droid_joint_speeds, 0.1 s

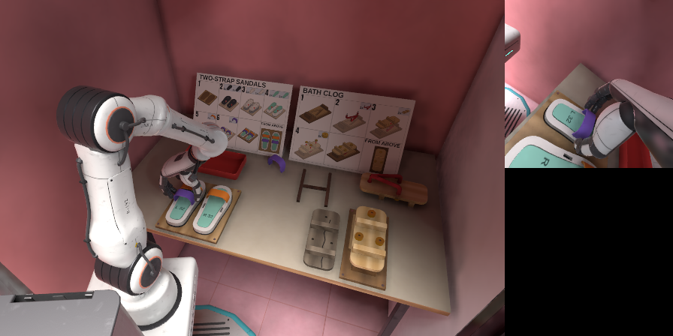R joints 27 6 131 26 67 -145, 433 -44 67, 1 -1 -100, 34 94 -1, 75, tips 21 17 177, 34 113 178, 9 113 178, -14 61 80, -31 59 73. Torso joints 460. Base. Camera -343 -293 902, 73 0 -68, -3 -100 -4

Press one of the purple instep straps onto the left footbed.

[0.00, 0.00, 0.00, 0.00, 0.00, 0.00, 0.38, 0.000, 0.009, 0.000, 0.000, -0.013, 0.000, 0.000, -0.013, 0.000, 0.001, -0.010, 0.024, 0.003, -0.013, 0.009, 0.000, 0.000, 0.000, 0.00]
